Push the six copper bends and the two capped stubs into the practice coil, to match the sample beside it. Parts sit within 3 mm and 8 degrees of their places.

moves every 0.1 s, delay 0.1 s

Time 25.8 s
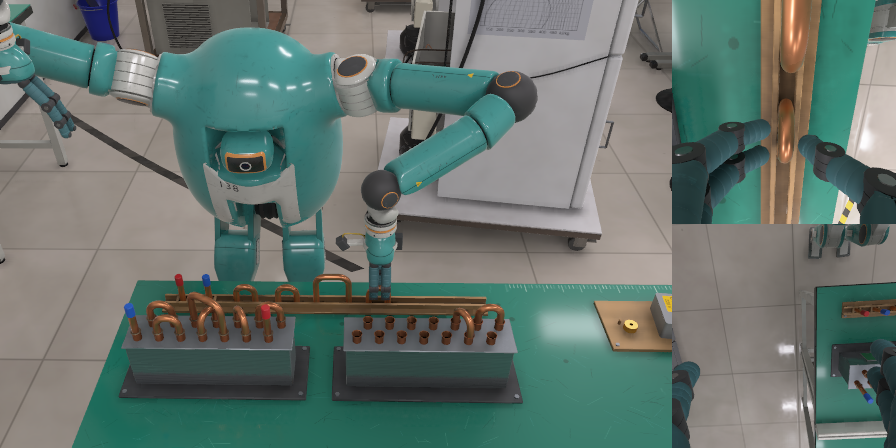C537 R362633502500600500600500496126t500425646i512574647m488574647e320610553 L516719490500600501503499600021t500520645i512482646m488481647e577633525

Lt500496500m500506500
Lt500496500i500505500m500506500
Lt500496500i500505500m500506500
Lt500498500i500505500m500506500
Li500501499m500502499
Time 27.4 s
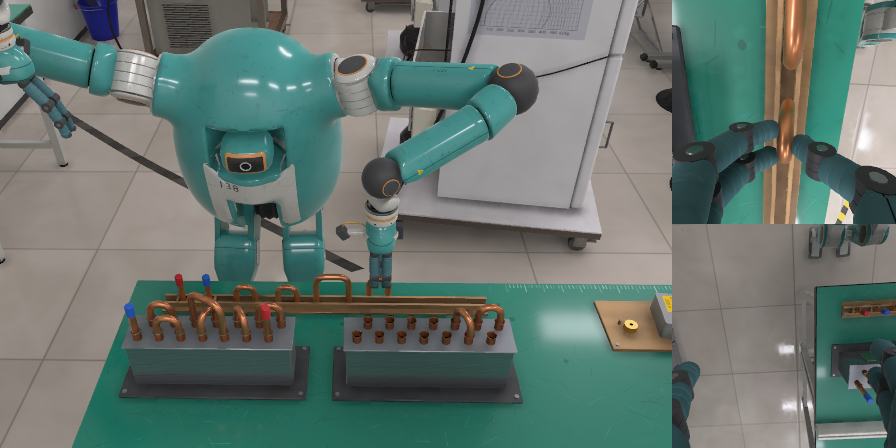C537 R362633502500600500600500496126t500425646i512574647m488574647e320610553 L517707489500600500498500600008t500513645i512488646m488489647e578628528

L509443478499476500500
L513450469499471499500
L517457459498467499500
L520466452498466499500
L523475445498466499500
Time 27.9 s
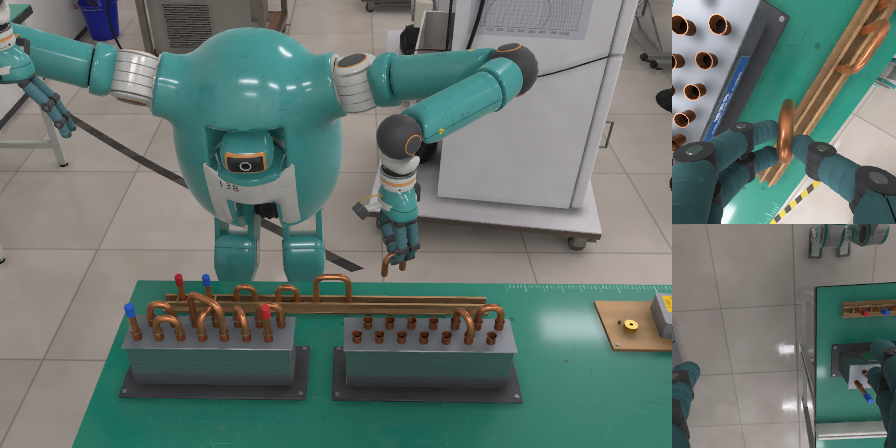C537 R362633502500600500600500496126t500425646i512574647m488574647e320610553 L524681471501600498447503584008t500513645i512488646m488489647e575622527

L524483443498468498500e481497473
L522497448499474498500e481499473
L517509457499480498500
L511522474499488498500
L506527488499495499500
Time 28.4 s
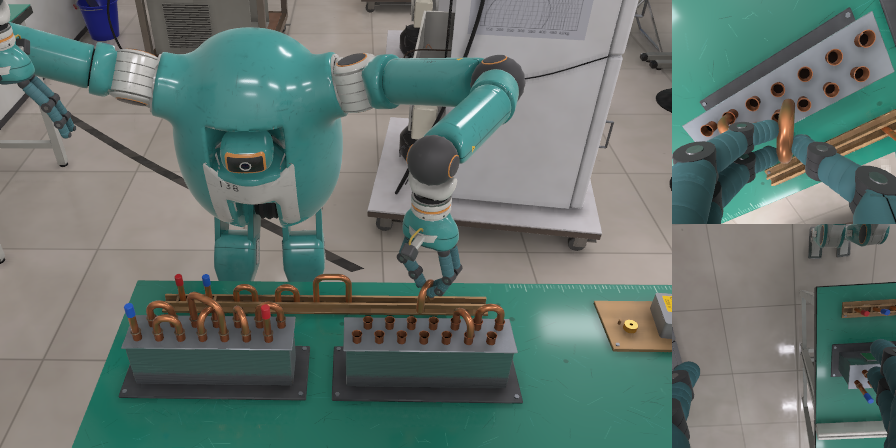C537 R362633502500600500600500496126t500425646i512574647m488574647e320610553 L534681447505600499416505554008t500513645i512488646m488489647e567623515

L503519496
L501507499499500500500
hold
hold
L500503501499500499500
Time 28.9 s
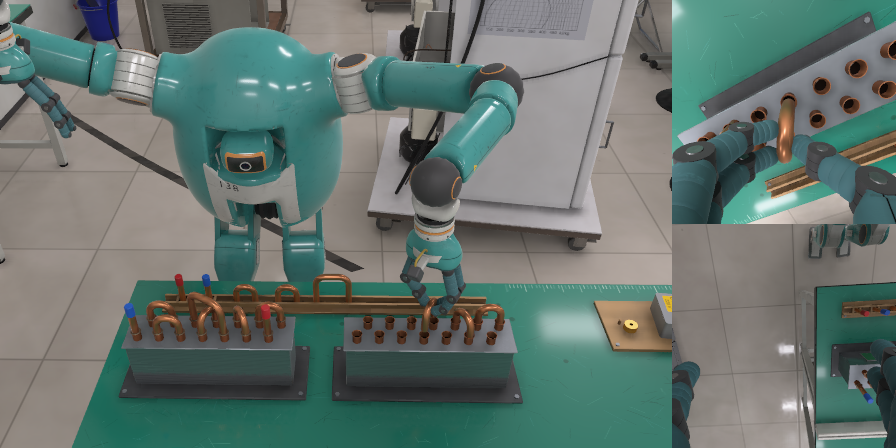C537 R362633502500600500600500496126t500425646i512574647m488574647e320610553 L535686446505600498415505553008t500513645i512488646m488489647e567625514

L500506502499500498500
L500509501
L500510500
L500510500
L500509500
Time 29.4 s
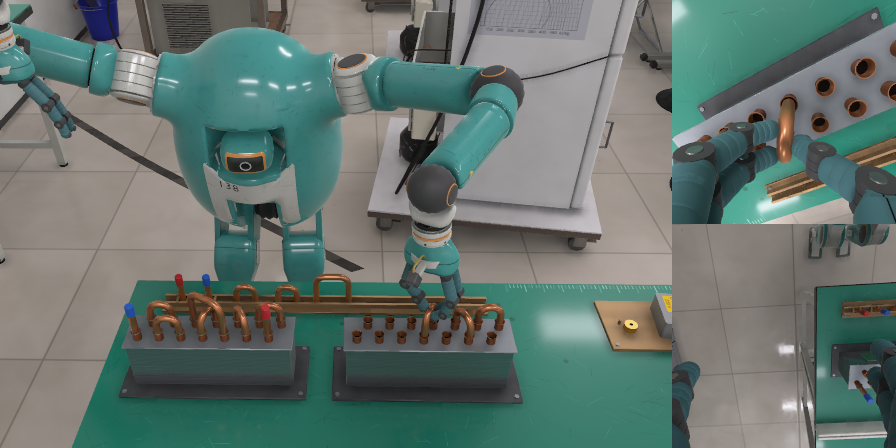C537 R362633502500600500600500496126t500425646i512574647m488574647e320610553 L535690446506600497415507553008t500513645i512488646m488489647e567626514

L500507500
L500505500
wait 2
Lt500495498i500504498m500504498
Lt500501500i500501500m500501500
Lt500502500i500498500m500498500
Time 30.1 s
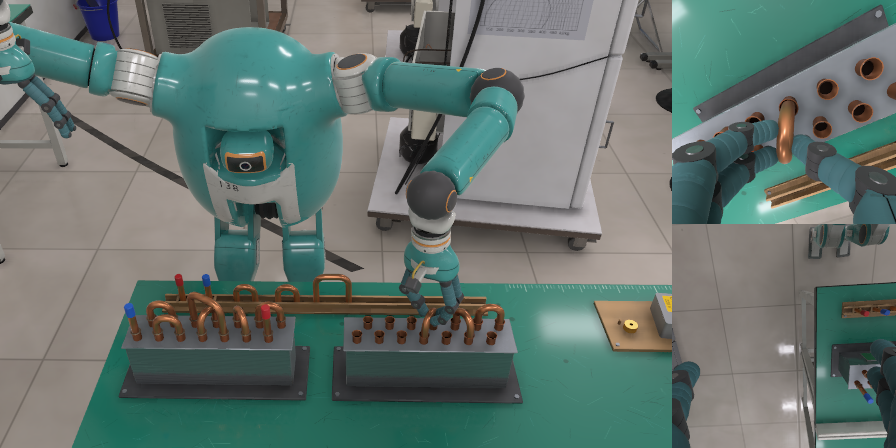C537 R362633502500600500600500496126t500425646i512574647m488574647e320610553 L535692446506600497415507553009t500515645i512488646m488488647e568627514

Lt500503500i500497500m500497500
Lt500503500i500496500m500496500
Lt500504500i500495500m500494500
hold
hold
L499492500
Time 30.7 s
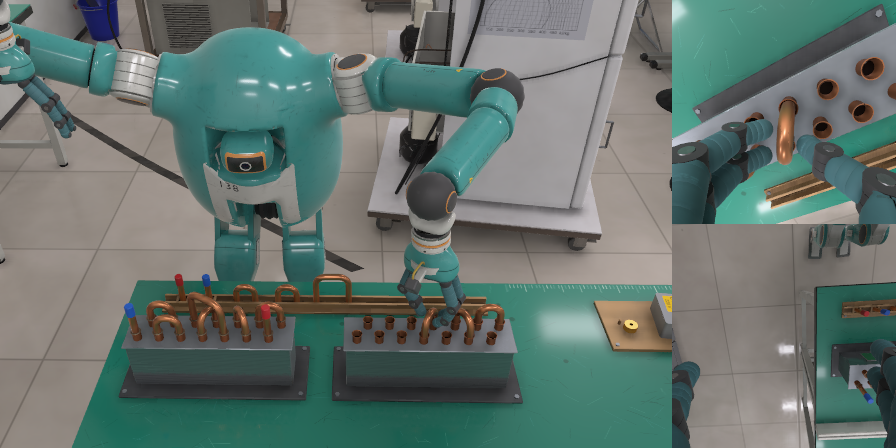C537 R362633502500600500600500496126t500425646i512574647m488574647e320610553 L535693446506600497415507553019t500519645i512483646m488483647e568627514

L499477501
L495467505500504500500
L488466513500509500500
L479475523501514501500e504487509
L470488532501519501500e505490511
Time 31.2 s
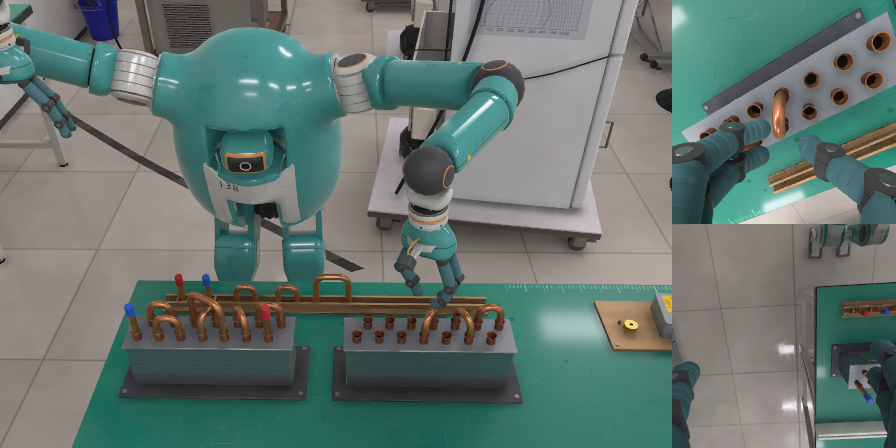C537 R362633502500600500600500496126t500425646i512574647m488574647e320610553 L531679450506600496420507560021t500520645i512482646m488481647e568622517

L462504540502526501500e505496509
L458516544502531502500
L457524545503534502500
L458527545503535502500
L458532544503533501500
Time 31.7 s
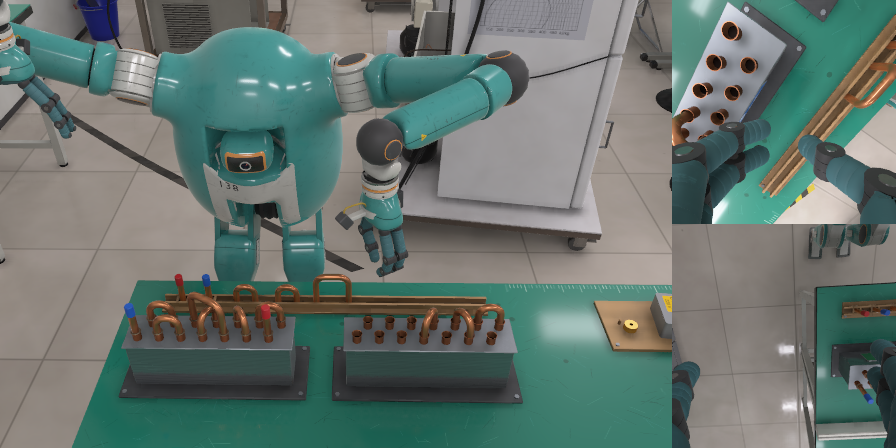C537 R362633502500600500600500496126t500425646i512574647m488574647e320610553 L512684470502600497456504590021t500520645i512482646m488481647e570622519

L460536542503529501500
L467536534502522501500e487511481
L478533523501513501500e488511484
L489524512501506501500
L496512505
